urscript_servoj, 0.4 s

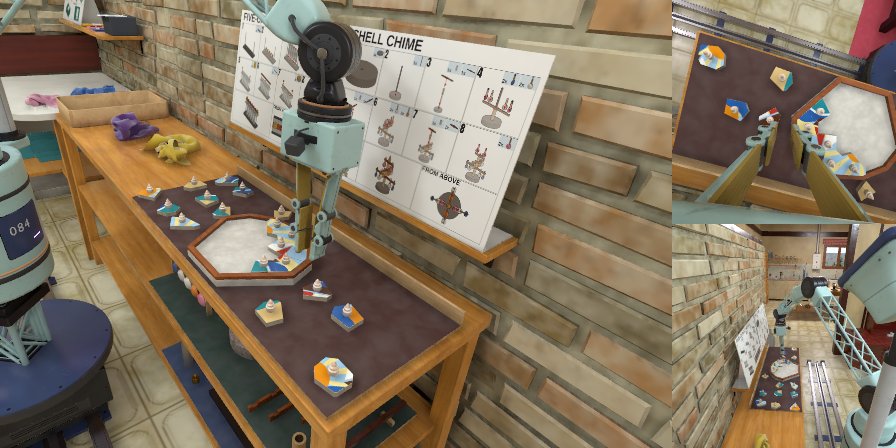R joints 12 47 81 -4 54 118, 899 -196 107, -5 -4 -100, -80 60 2, 28. Torso joints 22. Base. Camera 975 -872 522, -4 88 -48, 99 8 7
servoj([0.2013, 0.8236, 1.4113, -0.0635, 0.9508, 2.0517])
rq_move(215)
set_torso([0.022])
set_base([0.000, 0.000, 0.0000])

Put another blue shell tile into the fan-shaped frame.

servoj([0.2465, 0.8583, 1.3914, 0.0025, 0.8873, 2.0828])
set_base([0.000, 0.000, 0.0003])
